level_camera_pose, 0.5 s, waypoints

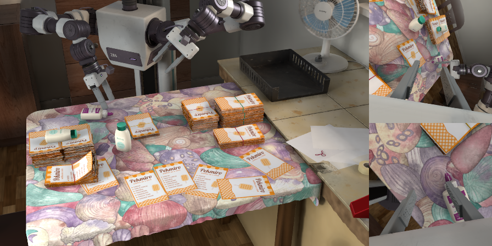R -318 866 1652, 34 93 -11, -17 -5 -98, 71. L -101 676 1554, -71 67 -24, -68 -56 47, 49. Camera 902, -1 50 86, 100 2 0
R420716663534593489483495402071 L475669639429567476432444547049

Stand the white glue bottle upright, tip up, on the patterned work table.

R411710658534594494489497401071
